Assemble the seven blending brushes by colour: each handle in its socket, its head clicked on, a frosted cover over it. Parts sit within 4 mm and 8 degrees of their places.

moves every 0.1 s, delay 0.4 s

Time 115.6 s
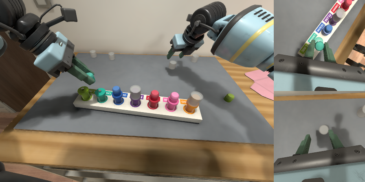C545 R545570378489586550598501520054e586536283 L463558316548587515529500404026e373542281 E510546

hold
R503502501501500501500 L506501502
R506505502 L512501503
R507510502 L515502505
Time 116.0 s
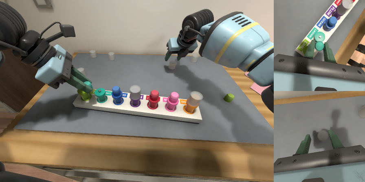C545 R545575382493587549599500514054e579538285 L461564315547587515531500405026e370545278 E510546

R504512501 L515502505
R501515500 L511503503e506498507
R500517500 L506504502e503497503
R500514500 L502506501e500502500
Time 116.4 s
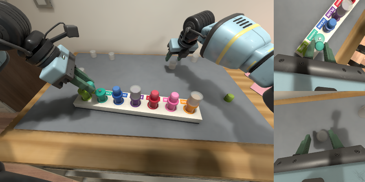C545 R547577382493586550599500514054e580539284 L464564316547587515531500405026e373545281 E510546

R500509500500500500479 L501507500
L500508500
L500509500
L500511500
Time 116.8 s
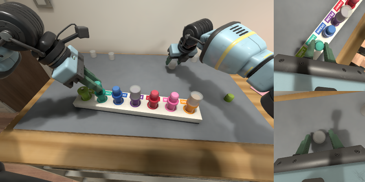C545 R548583382493586550599500514054e581542284 L468565318547587515531500405026e375545283 E510546

R500501501 L500513500
L500516500
L500519500
L500519500
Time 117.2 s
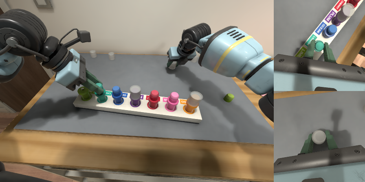C545 R548585382493586550599500514035e581543285 L468568318548586516531500405026e374546283 E510546

L500520500
hold
hold
hold
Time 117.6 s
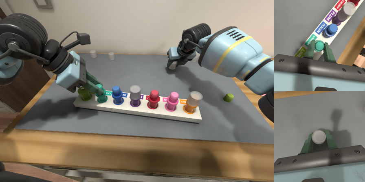C545 R548585383493586550599500514035e581543285 L468569318549586516531501405026e374547283 E510546

R499501502
R499502503
hold
hold
hold
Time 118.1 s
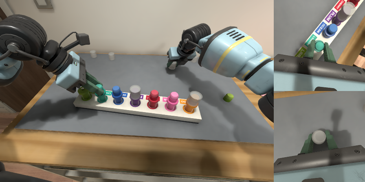C545 R548585383493586550599500514035e581543285 L468569318549585517531501405026e373547282 E510546

R500494500500498500500 L500512501
R499487497500496500500 L500505500
R498479487500493500500 L500499500
R496475476500490500500 L500495500
R496474468500488500500
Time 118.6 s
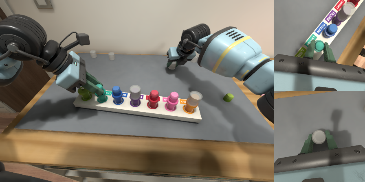C545 R547585383493586550599500514035e580543285 L468569318549585517531501405026e373547282 E510546

R495478464500488500500
R494482462500488500500 L500503499
R494484461500488500500e528493485 L500506499500500500514
R494484460500488500500 L500505499e497501498
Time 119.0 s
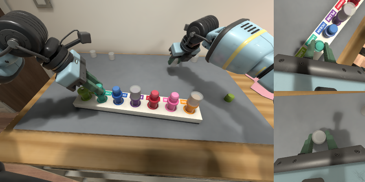C545 R546575375487586549597500526035e591539281 L468567318547587515531500405026e375546283 E510546

R494484459499488500500 L499502500
R494484460499488500500
R494487460500488500500 L499500501
R494487460500488500500 L498493501500498500500
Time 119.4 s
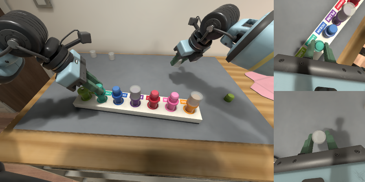C545 R544568360480586547591500541035e601537275 L469568317547587515531500405032e375547283 E510546

R494486460499488500500 L495486503500497500500
R493487459499488500500 L486482513500495500500
R493487459500488500500 L477482525500493500515
R493488459500487500500 L472490533500491500500
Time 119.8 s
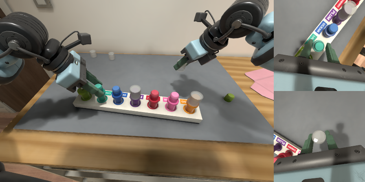C545 R541562343472586542583499556035e610535269 L468569317547587515531500405040e374546283 E510546

R494488460499488500500 L471499537500491500500
R495490463499489501500e509495489 L470505539500491500500
R495493467500490501500e509495489 L470508539500491500500
R496497477500493500500 L471510539500491500500
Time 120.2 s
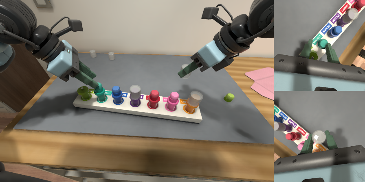C545 R539556325465586537572499570035e617534263 L462562323546587519538500407046e373544282 E510546

R497501486499496500500 L472512538500491500500
R499501495499498500500 L472513539501491500500e502500502
L473516537501492501500
R500501500 L476518532500492501500
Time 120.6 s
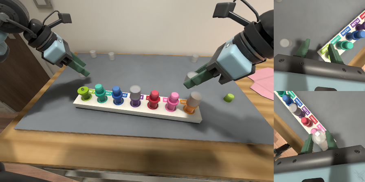C545 R536552309459586531559499581035e621532258 L450563340543587525550500413055e372544280 E510546

L481521526500493500500
L488517516501495500500
L495513507501497500500
hold
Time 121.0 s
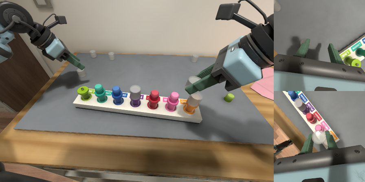C545 R536552305459587528556500583035e622532257 L437568356540587530561500420055e372546281 E510546

L500502500500499500500
hold
hold
hold
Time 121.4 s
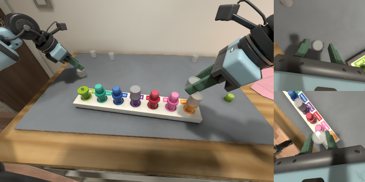C545 R536552305459587528556500583035e622532257 L432576364537587533567500425055e373548281 E510546

hold
R500499498
hold
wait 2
R494501504 L500507501
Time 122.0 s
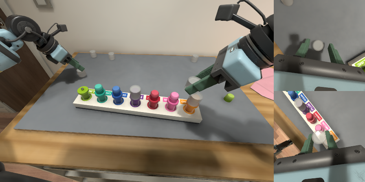C545 R536553305458587528556500583035e622532257 L432577364537587533567500426055e373548281 E510546

R488501507 L500514501
R485502509 L499518500
R485503509 L499518500
R488506506 L500514500
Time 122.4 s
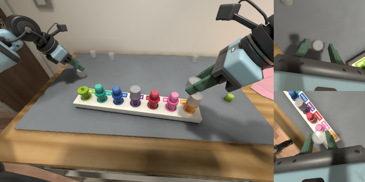C545 R535552305459587528556500583035e621532258 L432577364537587534567500426055e373549281 E510546

R493509504 L500509500500500500478
R498513502 L500504500
R500515500
R500515500
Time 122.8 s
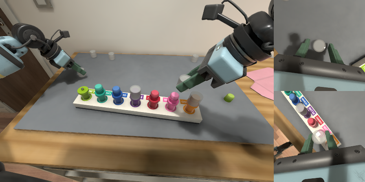C545 R529553309459587528556500583035e617532263 L431584364537587533567500426055e373551280 E510546

R500515500
R500514500
R500513500
R500513500
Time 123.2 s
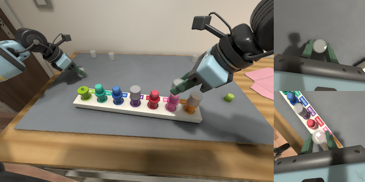C545 R528558309459587528556500583035e617534263 L431586364537587533567500426035e373551280 E510546

R500511500
R500508500
R500505500
hold
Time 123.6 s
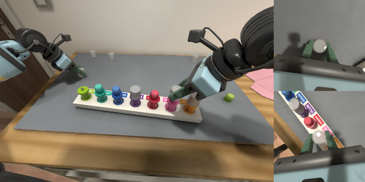C545 R528565309458587528556500583035e618539263 L431586364537587533567500426035e373551280 E510546

hold
R500502501500500500513
hold
hold
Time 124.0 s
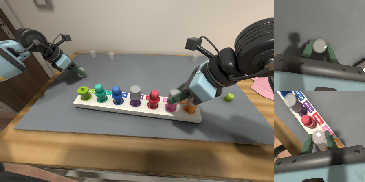C545 R528568309458587528556500583035e618540263 L431586364537587533567500426035e373551280 E510546

hold
R500498499 L500499500
R501491499500501500500 L501492499500501500500
R504483500501503501500 L503483497500502500500
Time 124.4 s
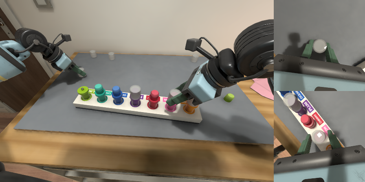C545 R528569309459587528556500583048e618540263 L431586364537587533567500426035e373551280 E510546

R514474502501505501500 L509472489500503500500
R526471504501506501497e514485484 L516466481500504500500
R537478507502507502500 L523467473500505500500
R544490510502507502500 L527473468500505500500
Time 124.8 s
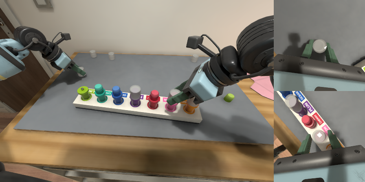C545 R529565309459586530557500582048e618538262 L432582363537587533566500425035e373550280 E510546

R547500512502508502500 L530477465500505500500e499490500
R548505513502508502500 L531480464500505500500e500490501
R548508513502507502500 L531482464500506500500
R547511512501507501500 L531484464500506500500
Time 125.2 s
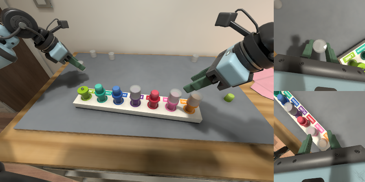C545 R543556312460584536565499576045e626535253 L441569353540587531561500421035e372546280 E510546

R546514513501508501500 L532486463499505500500
R545515513502508502500e511505475 L532487462499505500500
R544519512502508502500 L532487462500505499500
R542522511502508501500 L532490463500505499500
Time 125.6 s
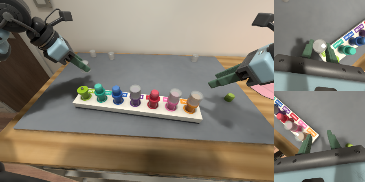C545 R561558317461582541572499569045e632538244 L453561339541587528555501417035e373543281 E510546

R533527509502507501500 L529496466499505500500
R524528507502506501500 L525501471500505500500
R513523504501504501500 L516506481500503500500
R505515501501503500500 L507509491
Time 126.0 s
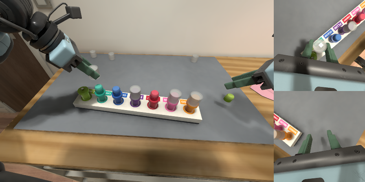C545 R583567323465580548581500559045e638543232 L468556321544586525548500412035e378541286 E510546

R500507500 L502507497499501500500
hold
R500500500
hold
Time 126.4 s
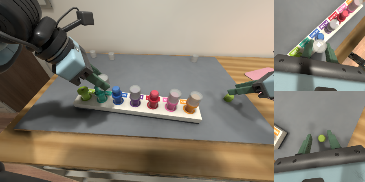C545 R590576325467579552584500554045e639546228 L476557312544587523544501410035e381540289 E510546

R500501500 L501500501
R501506500499500500500 L506501503
R502513500 L511501506
R502517501 L514501508
R501517500 L515502508
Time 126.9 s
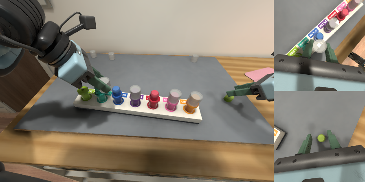C545 R590577325467579553585499553045e639546227 L476558312545587522544500410035e382541290 E510546

R500513500 L511503506501500499500
R500508500500500500460 L506504503
R499503500500500500460 L502507501
R499501500500500500463 L501510500
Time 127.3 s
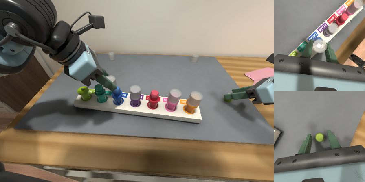C545 R590584325467579552585500553045e639548227 L482559315545587522544500410035e387541294 E510546

R500501500 L500512500
L500513500
L500513500
L500512500e498502498
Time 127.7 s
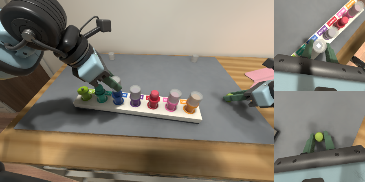C545 R590586325467579552585500553026e639549227 L483561315545586522544500410035e388542294 E510546

L500508500
L500504501
hold
hold
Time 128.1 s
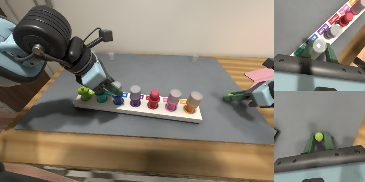C545 R590586325467579552585500553026e639549227 L483567315545586522544500410035e387545294 E510546

L500503501500500501513
hold
hold
hold
R500496500 L500496500500499500500
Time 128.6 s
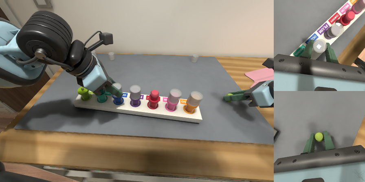C545 R590586325467579552585500553026e639549227 L483568315546586522544500410036e386545293 E510546

R499488500500498500500 L499490500500498500500
R494475500500496501500 L498479501500496499500
R486462499500494501500e498489509 L497468503501495499500
R475459498500493500500e496487515 L496463508501494499507
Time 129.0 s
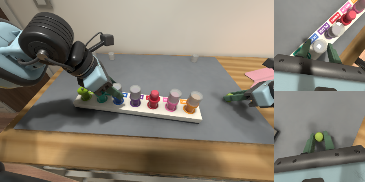C545 R590586325467579552585500553026e639549226 L483568316545587522544501410048e387546293 E510546

R465463498500493500500e494488520 L495463515501493499500
R456473498500493500500 L493470525501492499500
R451479498500492500500 L491479533501492499500
R449484497500492500500 L490489539501493499500
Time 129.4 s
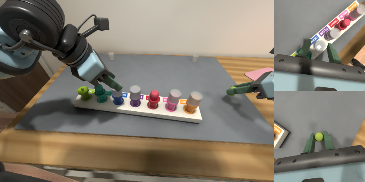C545 R586573325463579550581501559026e638546229 L482558317544586526549501413048e387542294 E510546

R448487497500492500500 L490498541501493499500
R447490497500492500500 L491504541501492499500e501502501
R447493497500493501500 L491507541502492499500e502501501
R447494497500493501500 L491509541502492499500
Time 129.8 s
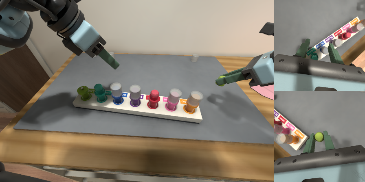C545 R567562323459579545574500567026e635542239 L479546328542585532559501419055e389535295 E510546

R447495497501492500500 L491511540502493499500
R447496497501492500500 L491513540502493498500
R447496497500493501500e471493529 L491513540501492498500
R447497496500493501500e468491528 L492513539501492499500
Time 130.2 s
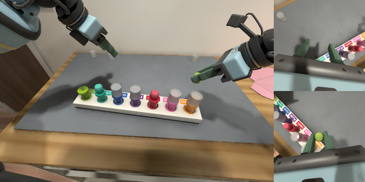C545 R541558322453579540565501576026e624539256 L475549349539584539569501427055e391537296 E510546

R447497496500492500500 L492514539502492499500
R447497497500493500500 L492515539502493499500
R447498497500493500500 L492516539502493499500
R447499496500492501500 L492516538502492499500
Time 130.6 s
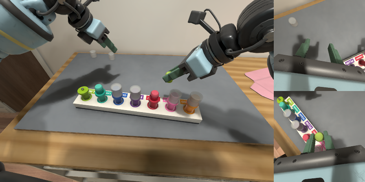C545 R521557321449579535557500582026e615537266 L471554364537582543576501434055e394539298 E510546

R447499496500492501500 L492516537501492499500
R447499496500493501500 L492518537501492499500
R447499496501493500500 L493520537502493499500
R450501497501493500500 L494520534502493499500
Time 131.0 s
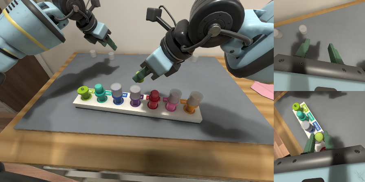C545 R498555319446579529547500588026e598534277 L467560381533581549582501443055e399541301 E510546

R455502497500494500500 L495520529501493499500
R465503497500495501500 L497518520501495499500
R477504498500497501500 L498514511501497499500
R489504499 L499509504501498500500
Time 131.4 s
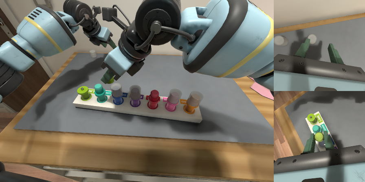C545 R472555318443579522536500593026e574533285 L463569398528580554589500454055e410544305 E510546

R496502500500499500500
L501500500
hold
hold
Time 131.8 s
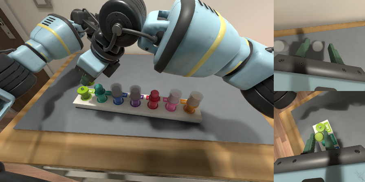C545 R461557317441579519531500595026e565534287 L462576404525579556591500459055e414546306 E510546

R493500503 L499507501
R485501506 L499514501
R480502508 L499519501
R480503508 L499518501
R485505506 L500515500
